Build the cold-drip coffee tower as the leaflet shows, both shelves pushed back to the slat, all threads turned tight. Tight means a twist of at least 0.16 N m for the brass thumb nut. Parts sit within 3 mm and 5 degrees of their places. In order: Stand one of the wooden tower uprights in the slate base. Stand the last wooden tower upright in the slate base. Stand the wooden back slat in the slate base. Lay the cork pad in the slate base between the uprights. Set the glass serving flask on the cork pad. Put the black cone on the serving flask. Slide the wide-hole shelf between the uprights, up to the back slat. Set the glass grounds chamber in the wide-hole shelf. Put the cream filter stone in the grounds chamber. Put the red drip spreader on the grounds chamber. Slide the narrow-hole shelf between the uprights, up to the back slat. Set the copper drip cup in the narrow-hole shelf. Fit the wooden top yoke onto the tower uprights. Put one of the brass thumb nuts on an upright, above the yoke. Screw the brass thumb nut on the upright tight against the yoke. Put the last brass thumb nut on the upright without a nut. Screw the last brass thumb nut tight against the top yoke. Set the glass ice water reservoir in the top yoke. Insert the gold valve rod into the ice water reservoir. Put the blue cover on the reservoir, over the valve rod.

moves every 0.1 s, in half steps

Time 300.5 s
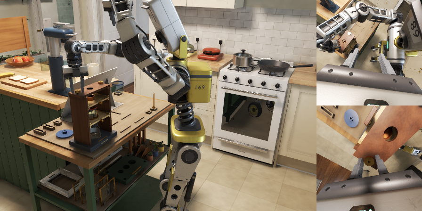C523 R402622580500600501590500544036e450579633 L461540565507582557599500487060e480551495

R500500500500386500500
R500500500500386500500
R500500502500386500500
R500500500500386500500
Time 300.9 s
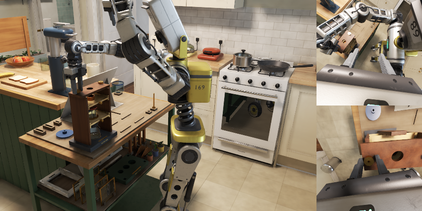C523 R402622580500600501528500596036e450580633 L461540565507582557599500487060e480551495

R500500500500386500500
R500500500500386500500
R500500500500388500500
R498500500500388500500
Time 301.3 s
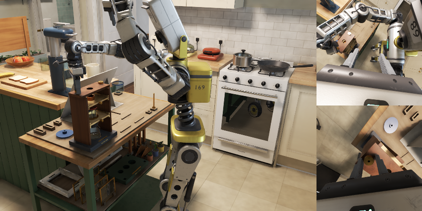C523 R402622580500600500457500590036e449581633 L461540565507582557599500487060e480551495

R500500500500386500500
R500500500500386500500
R500500500500386500500
R500500500500386500500
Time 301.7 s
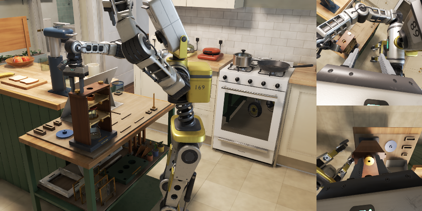C523 R402622580500600500402500519036e449581633 L461540565507582557599500487060e480551495

R500500500500386500500
R500500500500386500500
R500500500500386500500
R500500500500386500500
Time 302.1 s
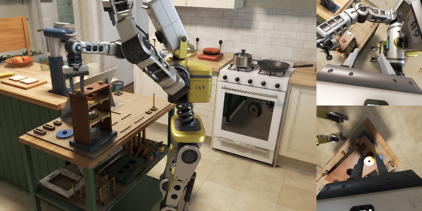C523 R402622580500600500414499448036e449582633 L461540565507582557599500487060e480551495

R500500500500386498500
R500500500500386500500
R500502498500388500500
R500500500500388500500
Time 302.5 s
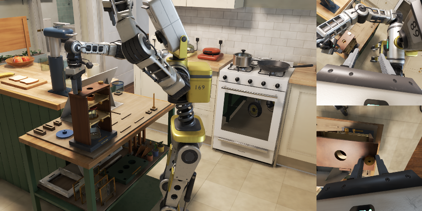C523 R402622580500600500490500400036e449582633 L461540565507582557599500487060e480551495

R500500500500394500482
R500500500500434500500
R500500500500486500500
R500500500500548500500
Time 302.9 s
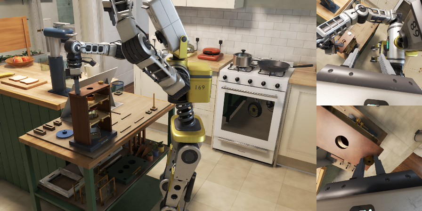C523 R402622580500600500528500404027e449582633 L461540565507582557599500487060e480551495

R500500500500592500500
R500500500500612500500
R500500500500616500500
R500500500500616500500
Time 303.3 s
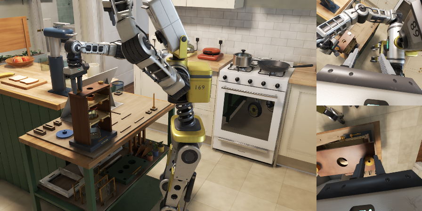C523 R402622580500600499455500411027e449582633 L461540565507582557599500487060e480551495

R500500500500616500500
R500500500500616500500
R500500502500616500500
R500500502500616500500
